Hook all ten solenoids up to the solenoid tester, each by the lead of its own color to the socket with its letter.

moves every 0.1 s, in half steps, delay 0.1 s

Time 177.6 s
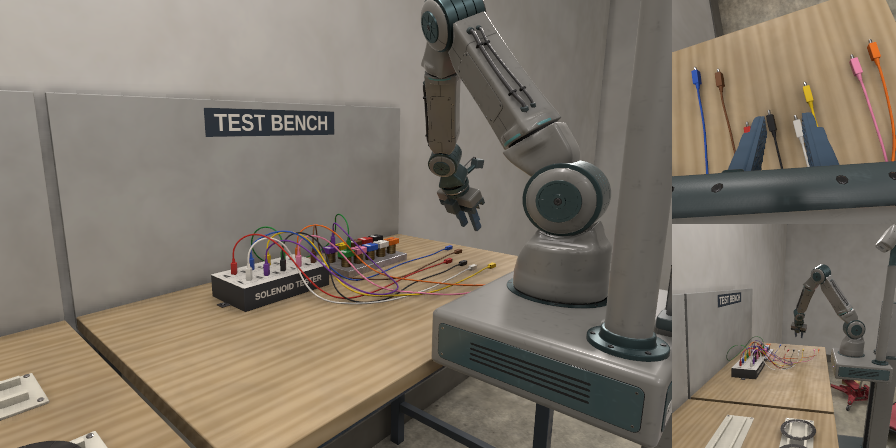C511 R589563551545579542558510419034e546449472

R548540503510492476500
R534548503510490476500
R523554503511490475500e376698492
R513552501510490476500
R507548501508492480500
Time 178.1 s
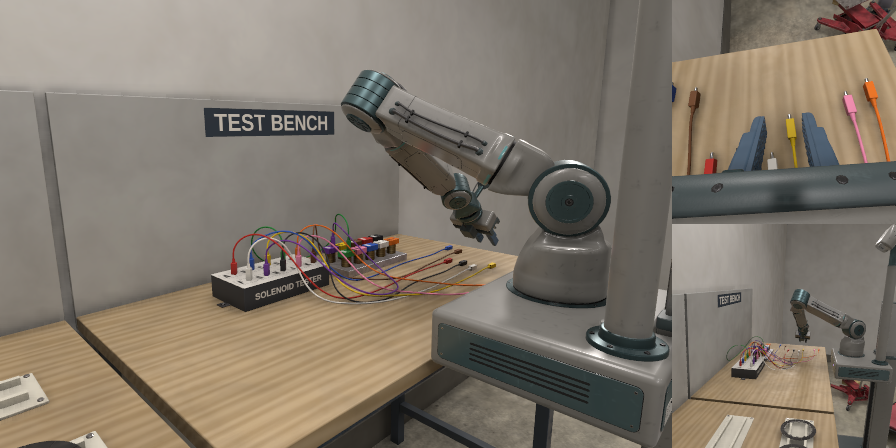C511 R600574552556564552566503425034e511489474

R500532500
R500514500501498496500
R501502499
hold
hold
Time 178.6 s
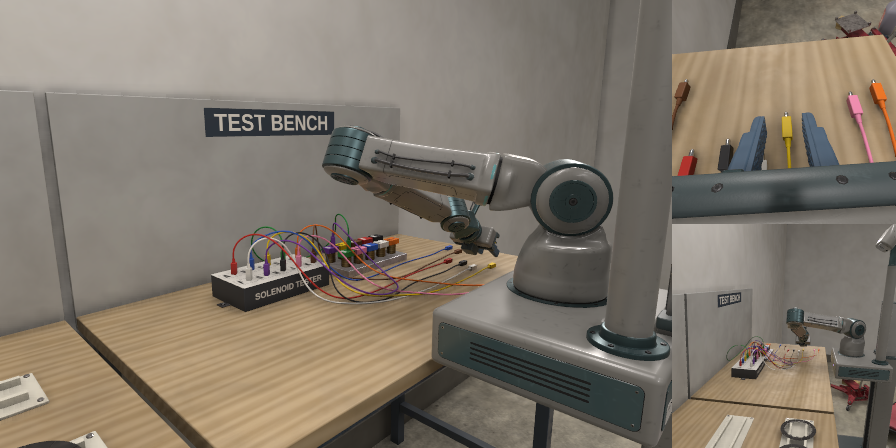C511 R601581552560556557569499428034e503509471

R509512506500502500487
R516526510
R516538513
R513540510
R506534506
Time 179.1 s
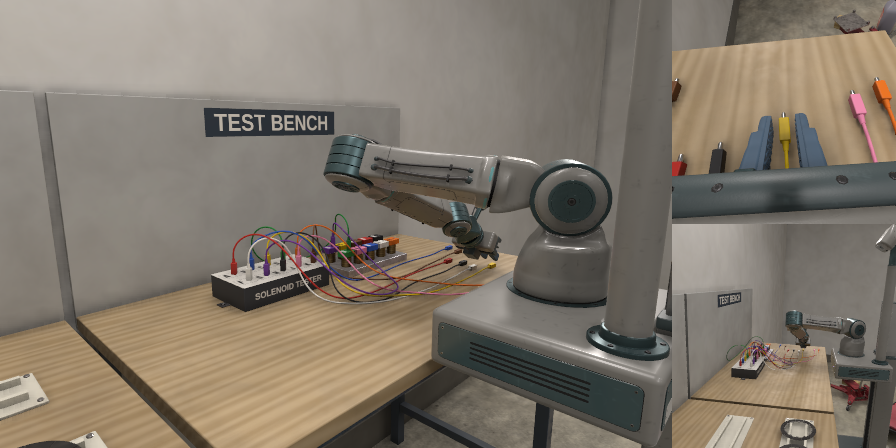C511 R603585553560556556569499427021e503514474

R503526503
R500514500
R500506500500502500500
hold
hold
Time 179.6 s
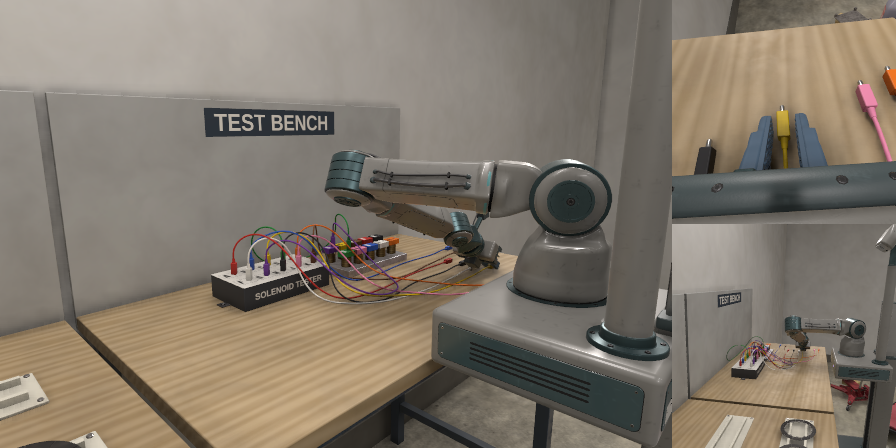C511 R604590554561556556568499427021e503520475

hold
R500504500500498500479
hold
hold
hold
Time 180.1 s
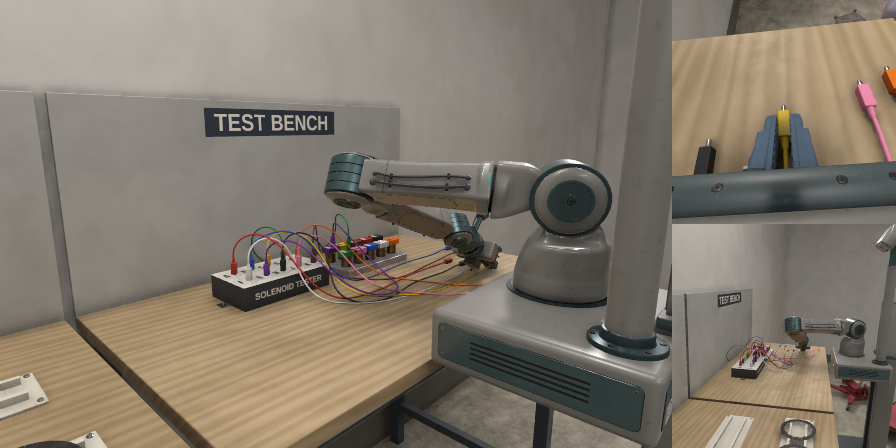C511 R604590554561555557569500427011e503521474

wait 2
R493480496496502507500
R486458492493504513500
R472444492492506517500
R459448493489508520500
R445450499487508524500
